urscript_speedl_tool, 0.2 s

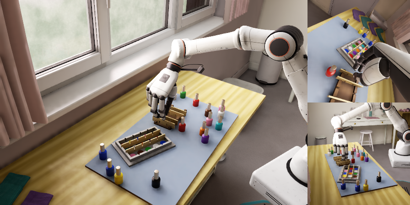R 68 702 1001, -1 100 0, -62 0 -79, 10, tips 21 51 176, 34 82 178, 9 83 178, -14 57 94, -30 56 85. Camera 782, 2 54 84, 100 -3 0

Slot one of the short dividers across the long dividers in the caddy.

speedl(in_tool([-0.006, -0.017, 0.013, 0.00, 0.02, -0.36]), a=5)
rq_move(236)
set_thumb([0.000, 0.000, 0.000])
set_index([0.000, 0.000, 0.000])
set_middle([0.000, 0.000, 0.000])
set_ring([0.000, 0.000, 0.000])
set_little([0.000, 0.000, 0.000])
